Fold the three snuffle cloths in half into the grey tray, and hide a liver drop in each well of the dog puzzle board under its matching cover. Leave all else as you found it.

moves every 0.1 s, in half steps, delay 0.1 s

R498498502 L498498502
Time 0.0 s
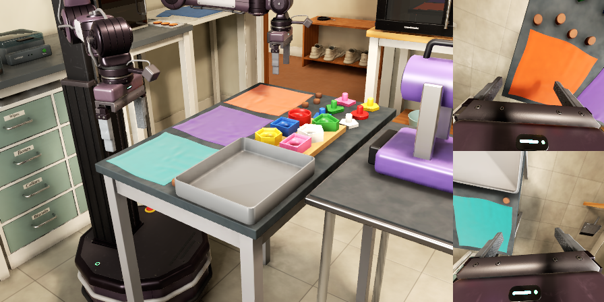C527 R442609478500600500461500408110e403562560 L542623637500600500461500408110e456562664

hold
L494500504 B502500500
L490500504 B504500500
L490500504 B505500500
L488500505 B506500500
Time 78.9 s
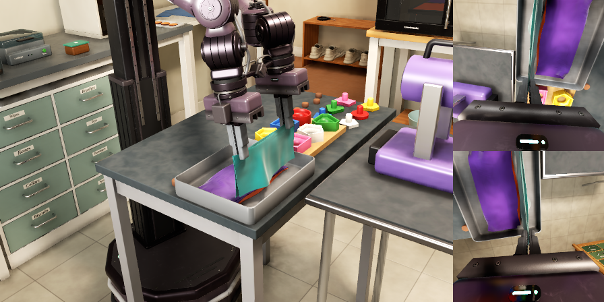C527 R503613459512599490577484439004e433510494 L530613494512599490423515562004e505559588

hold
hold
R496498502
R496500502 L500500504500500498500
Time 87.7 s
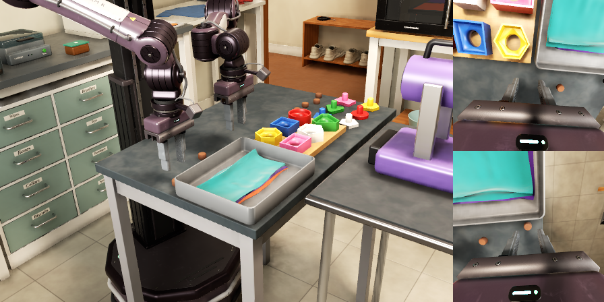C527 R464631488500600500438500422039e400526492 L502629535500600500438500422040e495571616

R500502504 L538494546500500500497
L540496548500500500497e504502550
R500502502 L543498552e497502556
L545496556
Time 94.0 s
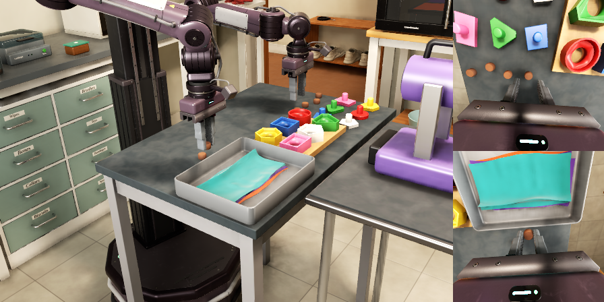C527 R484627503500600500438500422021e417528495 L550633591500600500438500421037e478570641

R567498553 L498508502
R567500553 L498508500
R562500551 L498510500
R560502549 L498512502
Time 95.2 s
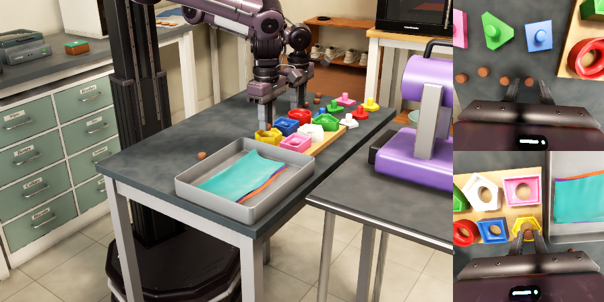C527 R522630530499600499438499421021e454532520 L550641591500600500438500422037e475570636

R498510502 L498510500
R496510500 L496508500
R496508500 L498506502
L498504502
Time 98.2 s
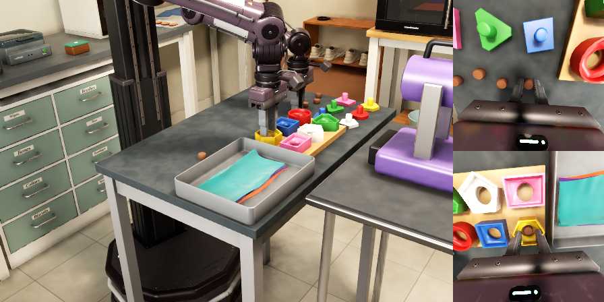C527 R522633530499600499438499421029e455533522 L550644590500600500438500422020e475570635

R494490498 L496484500
R490482498500500498500 L496468500
R482480497 L498464502
R474484497498500498500 L498466500
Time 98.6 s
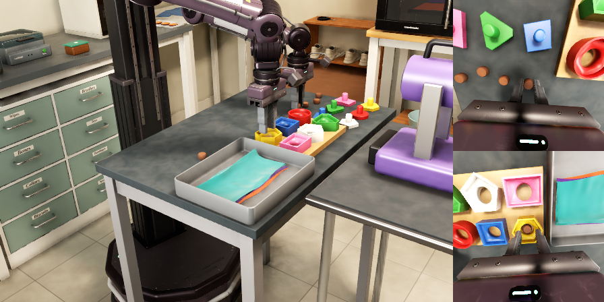C527 R521631530500600499438500421029e454533520 L550640590500600500438500422020e476570637

R468490494498500496500 L498468500
R464492494498500496503 L498470500
R462494492498500496500 L498474496
R460494492498500496500e462498468 L496478490
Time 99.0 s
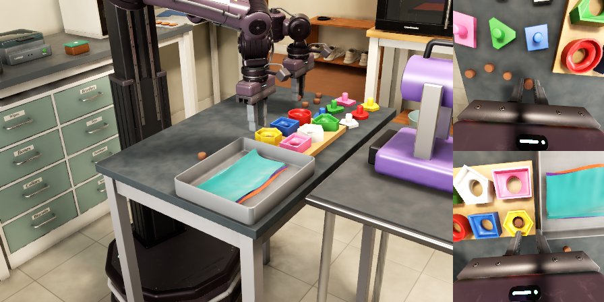C527 R514628529503600497438499421029e447533513 L550633590500600500438500421020e478570641

R455496490498500496500e458496466 L499480482
R453496490496500494500e454498468 L499484472
R451498490496500494500 L498486464
R449498490498500494503 L498490458
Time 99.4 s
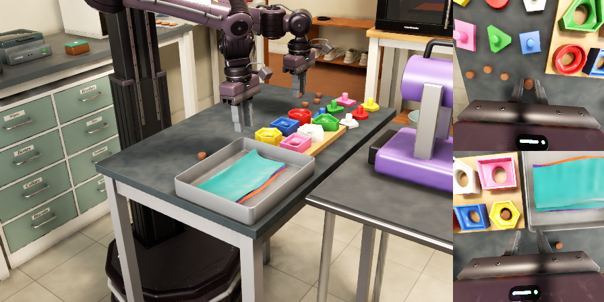C527 R505628526507600495438500421032e437533505 L550629585500600500438500422020e482570642

R449500488498500496500 L500490454
R451502490496500496500 L500490450
R451502490496500494500 L499492446
R453504490496500494503 L499494442
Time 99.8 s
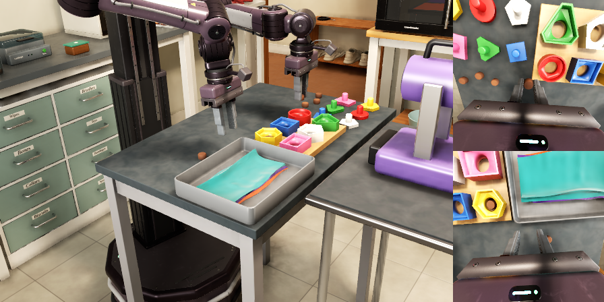C527 R494628524510599492438500421035e426533500 L550627575500600501438501422020e489571639

R455504490496500494500 L499494442
R458506492 L499496440
R462508492498500496500e465492490 L499498440
R466508494498500496500 L497498440
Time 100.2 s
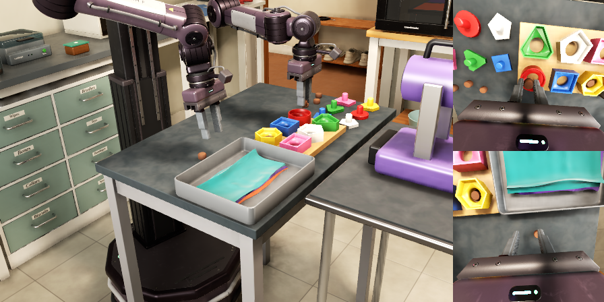C527 R485629522514599490438500422038e414533497 L550627561500600501438501422020e496572632

R470508493498500496500 L499500442
R474512495498500498500 L499500444
R482514499498500498500 L499502446
R488516501 L500502448
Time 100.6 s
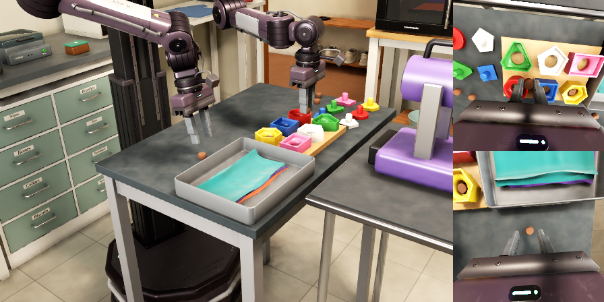C527 R479632520516598488438501421038e407532495 L550627548500600501438501422020e500572622

R494520500 L500502452
R498522500 L500504458
R500522502 L500506464
R498522502 L501506470
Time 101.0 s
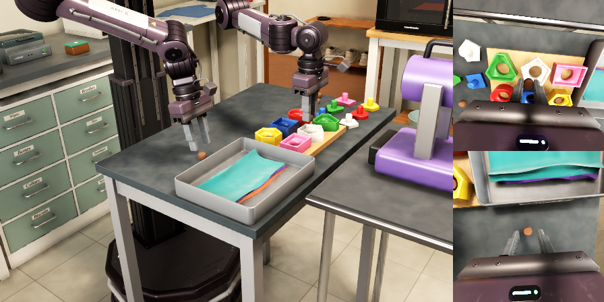C527 R478637520516598488438500422038e406533496 L550628537500600501438501422020e503570612

R500520502 L499508480
R500520502 L500510490
R500518504 L500510496
R498514502 L498510500
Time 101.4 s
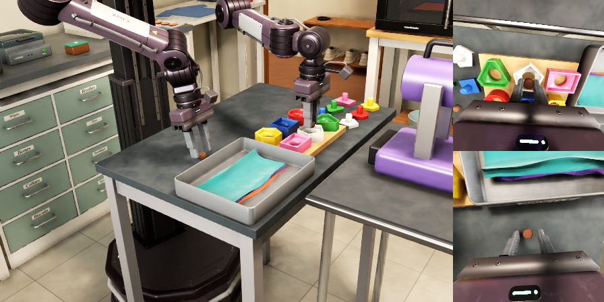C527 R478642520516598488438501421038e407536497 L550631533500600501438500422020e503568607

R500510502 L498510504
R498508502 L498508504
L500504502
L500500502
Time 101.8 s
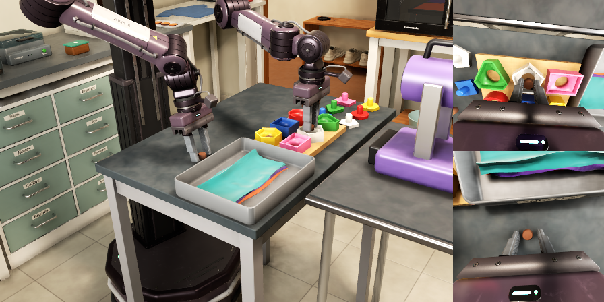C527 R478644520516598488438500422038e407537498 L550633533500600501438500422020e502568607

hold
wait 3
R502500502 L500498504
hold
hold
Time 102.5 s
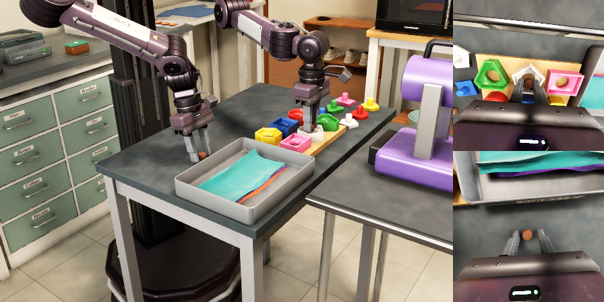C527 R478644520516598488438500422038e408537498 L550633533500600500438500422020e502568607

hold
R500500504500500500497 L500498502498500500509
R500500504500500500496e508496498
hold
hold
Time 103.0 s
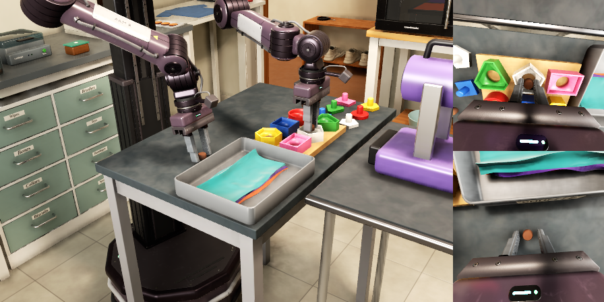C527 R478644520516598487438500422038e408537498 L550633533500600500438500422020e502568607

hold
R500500502500500500497
hold
R502498504500500498497
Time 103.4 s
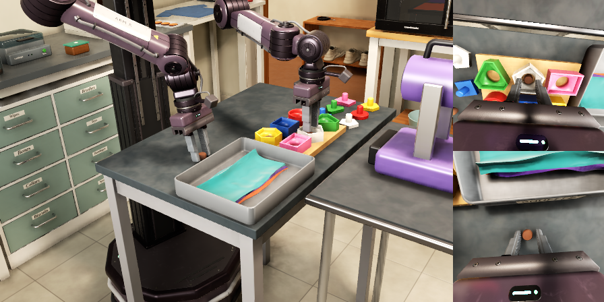C527 R478644520516598488438500422032e408536498 L550633533500600500438500422029e502568607

L500500502
R498500500500500500497
R498500500
R498500500500500500497
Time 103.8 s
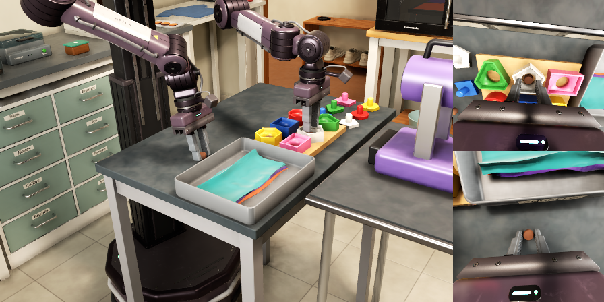C527 R478644520517598488438501421026e408536498 L550633533500600500438500422029e502568607

hold
R500500502500500500497
hold
hold
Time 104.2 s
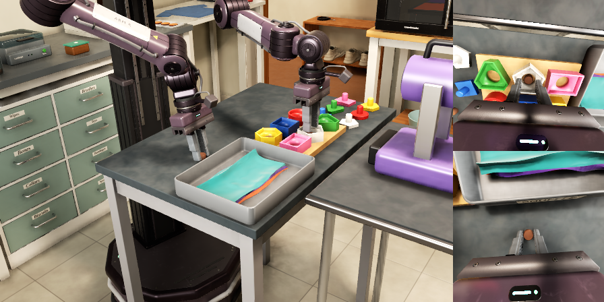C527 R478644520517598488438501421021e408536498 L550633533500600500438500422029e502568607

hold
hold
R500484502 L500490506
R500468502 L501480512
R500464500 L501480524
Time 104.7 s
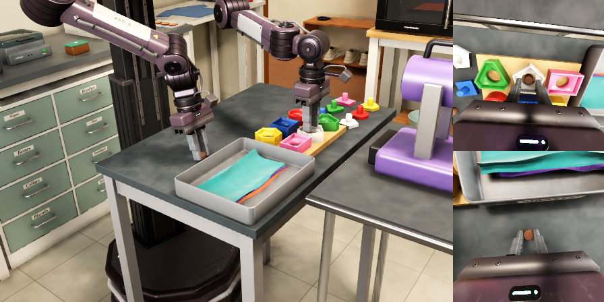C527 R478643520517598488438501421021e408536498 L550632533500600500438500422029e502569607

R498466502 L502484534
R500468502 L502490542
R500470502 L504492546
R504474500 L504494552
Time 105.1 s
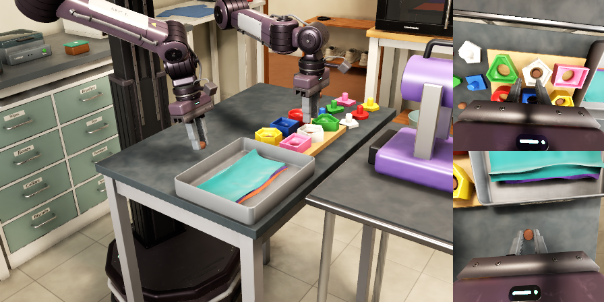C527 R478636520517598488438501421021e406534496 L551629540500600500438500422029e501570614

R508478502 L505496556
R516482501e520492497 L505498560
R526484501 L505496564502500500503
R534488500 L507496566
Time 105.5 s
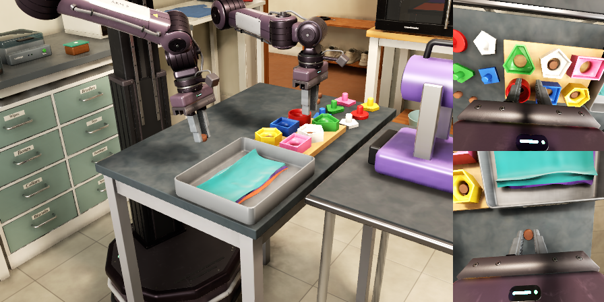C527 R480631520517598488438501421021e408532495 L552628552500600499438500422029e499572623

R538492500 L507498568
R542492500 L505500568
R546492500 L505500568
R550492500 L505500568
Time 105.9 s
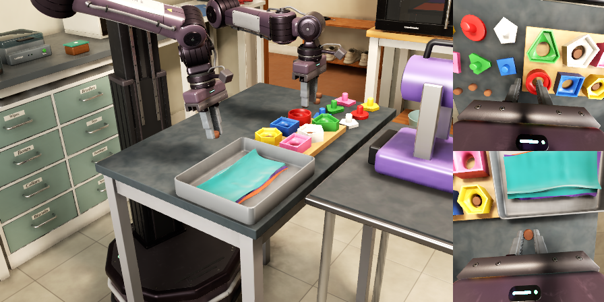C527 R489629520516598488438501421021e415532496 L554628566500600500438500422032e494572632

R552492500 L503502568
R554494499 L503504566
R552496498e551496516 L505504558500500500503
R532496500 L502502536
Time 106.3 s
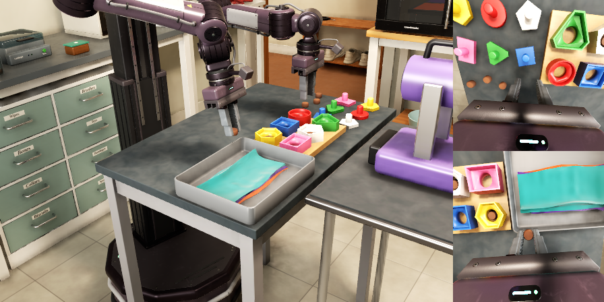C527 R501627519516598488438501421021e425533499 L555628581500600500438500422032e487572638

hold
Le496498498
R514500499 L499500516
R540500498 L502502542
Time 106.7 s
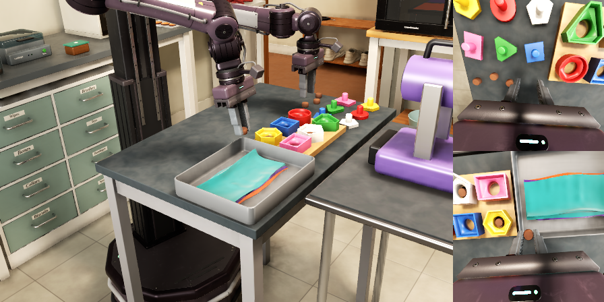C527 R505627519516598488438501421021e429532501 L556629586500600500438500422035e484571639

R554498499 L504506552
R558498499498500500500 L504508548
R556500499 L502510544
R554500499 L500512536
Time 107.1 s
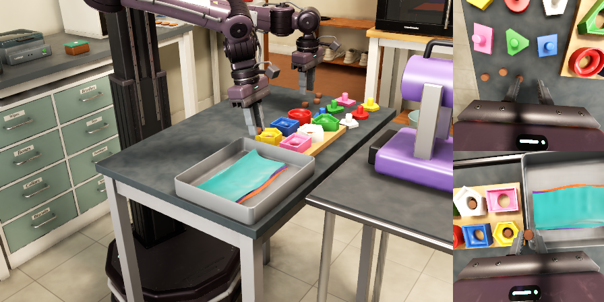C527 R516627519516598487438500421021e438533506 L557630595500600500438500422035e478570639

R550500498 L499514526
R546500498 L499520518
R542502498 L500524508
R540502498 L498526502
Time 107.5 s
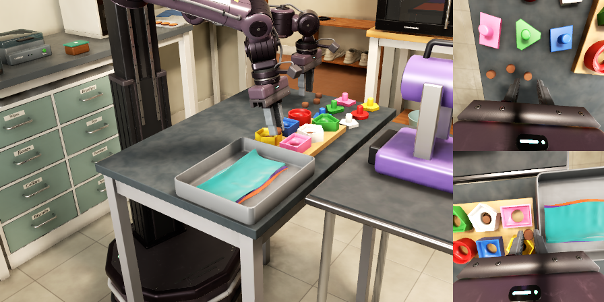C527 R528628518516598487438500421021e448532513 L558634602500600500438500422035e475570637

R534506498 L498526500
R528510501 L496524500
R518512501 L496520500
R510512500 L498518500
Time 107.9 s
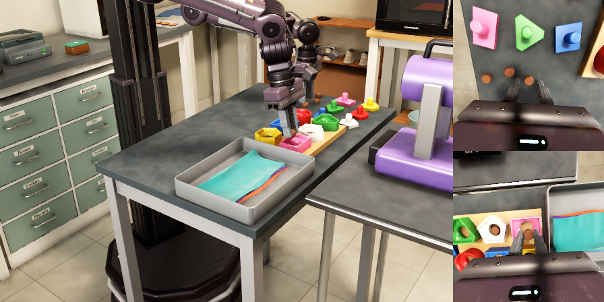C527 R536630518516598487438500421021e456532522 L558640602500600500438500422035e475570635

R504512500 L498514500
R498510500 L496510500
R496504500
hold
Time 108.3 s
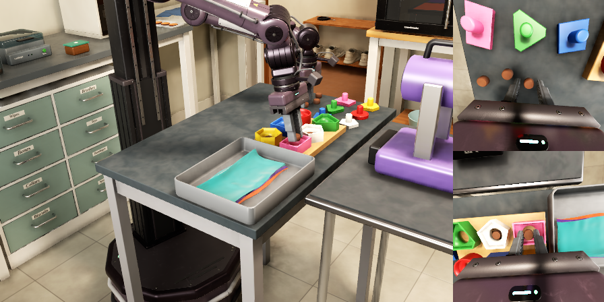C527 R538633518516598487438500421021e459532526 L558644602500600500438500422035e475570633

L498498500
R496498502
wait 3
R494496500 L496498498
hold
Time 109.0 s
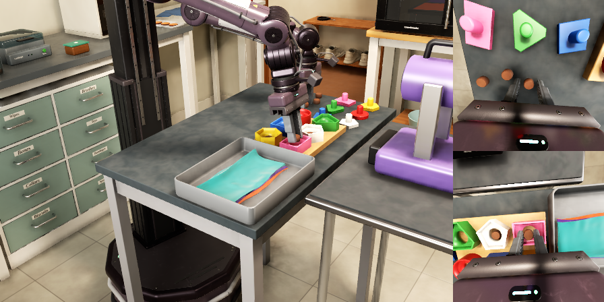C527 R538633518516598487438500421021e459533527 L558644602500600500438500422035e475570633

hold
R496498500500502500508 L498498500500500498497
L498498500500500500496
L498498500500500500500
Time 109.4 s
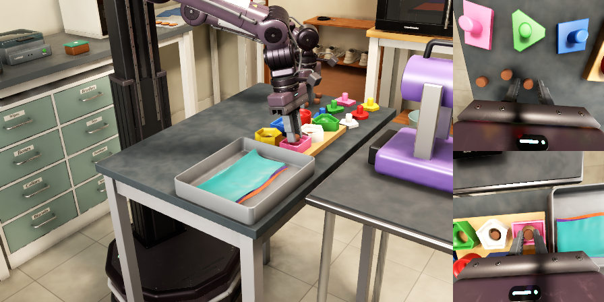C527 R538633518516598487438500422021e459533526 L558644602500600500438500422035e475570634

hold
L498498500500500500497
hold
L496498500500500500497
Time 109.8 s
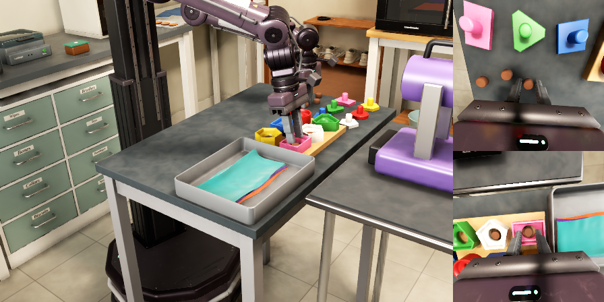C527 R538633518516598487437500422029e459533526 L558644601500600500438500422028e475570634

hold
L498500502500500500497
hold
L498498500500500498497
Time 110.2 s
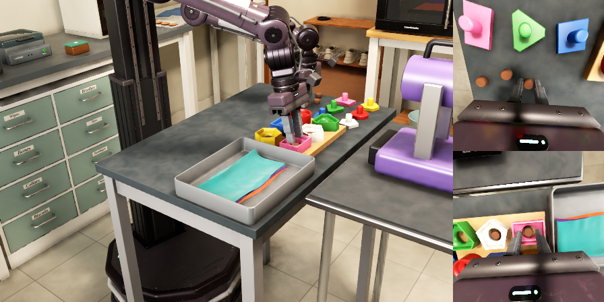C527 R538633518516598487437500422029e459533526 L558644602500600500438500422022e475570634

hold
L496498500500500500500
hold
hold
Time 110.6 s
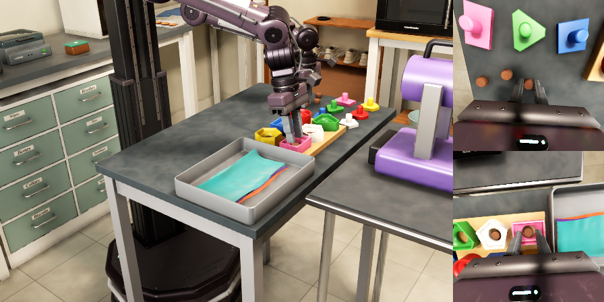C527 R538633518516598487437500422029e459533526 L557644602500600500438500422020e475570634

R496482500 L498482500
R496466500 L498468500
R496462498 L498464500
R494464500e499480482 L498466502
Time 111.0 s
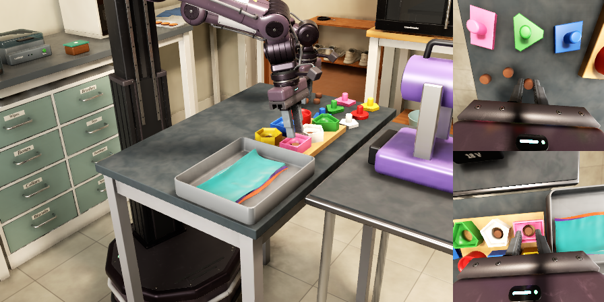C527 R538629518516598487437500422029e458531524 L558640601500600500438500422020e475570635

R492466500 L498468502
R486470499 L496470500
R476476495 L496474494
R468480492502500502503 L493476488
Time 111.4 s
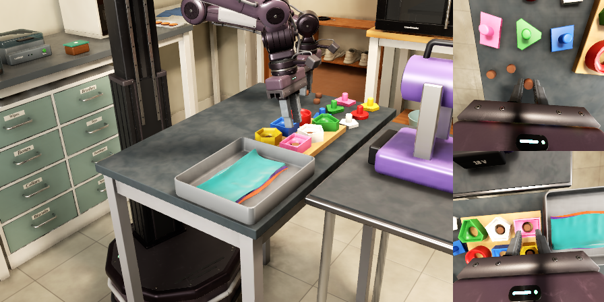C527 R536622517516598487437500422029e456528518 L557633601500600500438500422020e475570638

R461484490 L487480479
R455488488502500504510 L485484471
R449490486 L482486461
R445490487502498504509 L480488453
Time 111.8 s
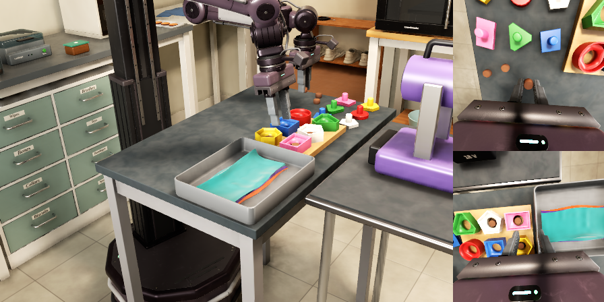C527 R528619515514598488438500422039e449528511 L555629596500600500438500422020e477570640

R441492487504500504500 L475490447
R439492485504500504508 L473490445
R435492483504500504500e452494468 L473492441
R433492483502500504509e450492468 L473494437
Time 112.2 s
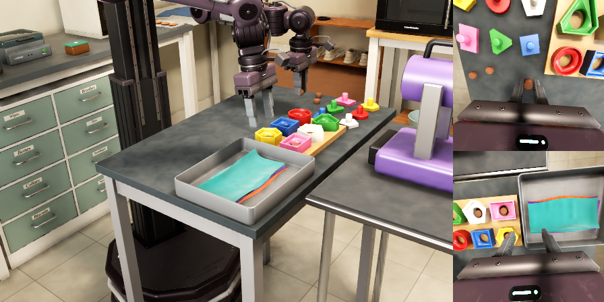C527 R515617512512599491438500422056e439528503 L550627584500600501438501422020e482570643

R431492481502500504500e449492470 L471494435
R431494481504500504508 L471496435
R429494481504500504500 L473500435
R429496483504500506509 L473502435
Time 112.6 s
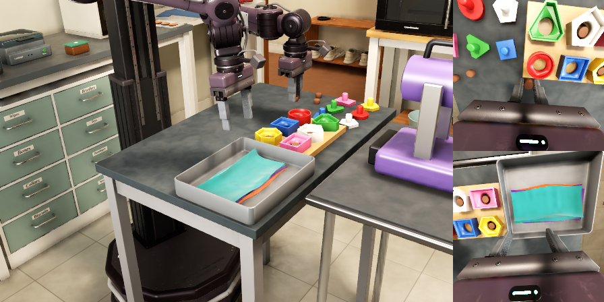C527 R500616507509599493438500422073e427526497 L544627569500600501438501422020e488571641

R431494483 L473502439
R433494483502500504508 L473502443
R435494483504500506500 L475502447
R437494485504500504509 L478504453
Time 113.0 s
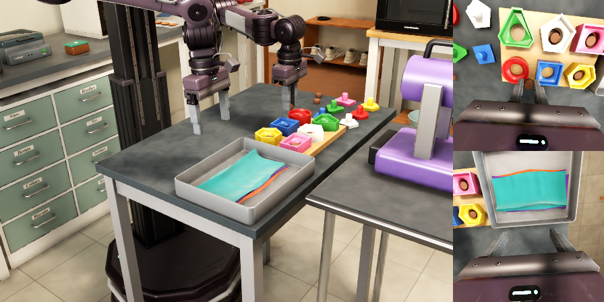C527 R485615503506600495438500422090e413525493 L538628556500600501438501422020e494572634

R439496485502500504500 L482506459
R441498487502500504508 L484506465
R447496488502500504500e462486496 L489508476
R451496488502500504503e466484496 L493512488
